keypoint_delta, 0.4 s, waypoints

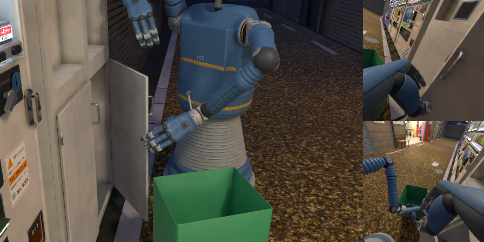R -121 292 1793, 31 93 20, 15 16 -98, 41, tips 26 41 198, 37 108 200, 7 108 200, -22 108 194. L -130 742 1691, -81 53 26, 30 0 95, 60, tips 27 -32 198, 37 -118 200, 7 -118 200, -22 -119 194. Camera 1355, 1 36 93, 100 -3 0

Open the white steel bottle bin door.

R501500500500499505501500496t500500500i500500500m500500500 L538502569518494526498497534t500500500m500500500r500501500
